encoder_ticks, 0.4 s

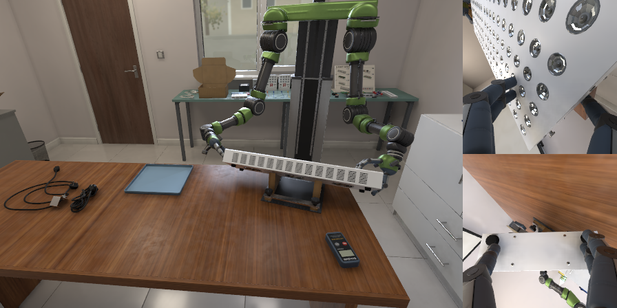R joints 36 15 66 94 -74 116, 607 -318 121, 38 77 -50, -77 -3 -64, 126, tips 0 -73 145, 12 74 146, -12 73 147. L joints 27 8 90 27 -68 -104, 623 297 135, 58 -72 -38, 27 61 -75, 96, tips 0 68 143, 12 -44 147, -12 -45 148. Torso joints 637. Base. Camera 1631 106 704, -83 -33 -45, -35 94 -3
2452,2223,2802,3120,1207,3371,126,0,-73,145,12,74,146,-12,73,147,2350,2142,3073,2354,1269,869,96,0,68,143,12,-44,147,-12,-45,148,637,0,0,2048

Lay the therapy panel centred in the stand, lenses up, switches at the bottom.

2451,2213,2803,3141,1197,3347,126,0,-98,132,12,74,146,-12,74,147,2338,2123,3099,2329,1273,890,80,0,29,145,12,-35,148,-12,-36,148,638,0,0,2048
